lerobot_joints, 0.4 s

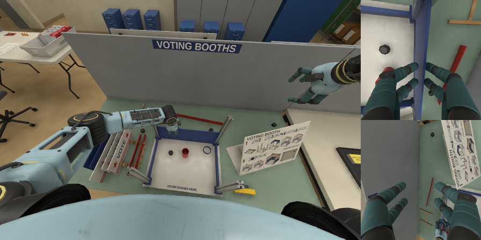R joints 116 89 -99 119 -102 79 32, 487 -398 541, 52 -7 -85, -85 0 -52, 56, tips 19 -37 131, 19 36 131, -19 36 131, -19 -36 131. L joints 58 22 -93 76 55 -61 -117, 499 67 167, 18 -7 -98, 98 0 18, 10, tips 18 14 130, 19 -12 130, -19 -13 130, -19 14 130. Torso joints 874. Base. Camera 124 3 842, 55 4 -83, 7 -100 0
{"right_j1.pos": 115.6, "right_j2.pos": 88.8, "right_j3.pos": -99.5, "right_j4.pos": 119.1, "right_j5.pos": -101.5, "right_j6.pos": 78.6, "right_j7.pos": 32.1, "right_grip.pos": 51, "right_thumb_x.pos": 19.1, "right_thumb_y.pos": -36.6, "right_thumb_z.pos": 130.9, "right_index_x.pos": 18.6, "right_index_y.pos": 36.1, "right_index_z.pos": 130.8, "right_middle_x.pos": -18.6, "right_middle_y.pos": 36.2, "right_middle_z.pos": 131.2, "right_ring_x.pos": -18.6, "right_ring_y.pos": -36.2, "right_ring_z.pos": 130.9, "left_j1.pos": 58.1, "left_j2.pos": 22.1, "left_j3.pos": -92.8, "left_j4.pos": 76.3, "left_j5.pos": 55.3, "left_j6.pos": -61.0, "left_j7.pos": -117.3, "left_grip.pos": 9, "left_thumb_x.pos": 18.4, "left_thumb_y.pos": 13.7, "left_thumb_z.pos": 130.4, "left_index_x.pos": 18.6, "left_index_y.pos": -12.5, "left_index_z.pos": 129.8, "left_middle_x.pos": -18.6, "left_middle_y.pos": -12.8, "left_middle_z.pos": 130.1, "left_ring_x.pos": -18.6, "left_ring_y.pos": 13.6, "left_ring_z.pos": 130.4, "t1.pos": 874.3, "forward.pos": 0.0, "left.pos": 0.0, "turn_left.pos": 0.0}

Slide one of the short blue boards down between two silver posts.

{"right_j1.pos": 115.6, "right_j2.pos": 88.8, "right_j3.pos": -99.4, "right_j4.pos": 119.2, "right_j5.pos": -101.5, "right_j6.pos": 78.7, "right_j7.pos": 32.1, "right_grip.pos": 51, "right_thumb_x.pos": 19.1, "right_thumb_y.pos": -37.1, "right_thumb_z.pos": 130.9, "right_index_x.pos": 18.6, "right_index_y.pos": 36.5, "right_index_z.pos": 130.7, "right_middle_x.pos": -18.6, "right_middle_y.pos": 36.6, "right_middle_z.pos": 131.2, "right_ring_x.pos": -18.6, "right_ring_y.pos": -37.0, "right_ring_z.pos": 130.9, "left_j1.pos": 60.5, "left_j2.pos": 30.5, "left_j3.pos": -90.3, "left_j4.pos": 91.3, "left_j5.pos": 57.2, "left_j6.pos": -68.6, "left_j7.pos": -106.7, "left_grip.pos": 13, "left_thumb_x.pos": 18.4, "left_thumb_y.pos": 14.8, "left_thumb_z.pos": 130.7, "left_index_x.pos": 18.6, "left_index_y.pos": -15.3, "left_index_z.pos": 130.4, "left_middle_x.pos": -18.6, "left_middle_y.pos": -15.5, "left_middle_z.pos": 131.3, "left_ring_x.pos": -18.6, "left_ring_y.pos": 15.6, "left_ring_z.pos": 131.4, "t1.pos": 874.2, "forward.pos": 0.0, "left.pos": 0.0, "turn_left.pos": 0.0}
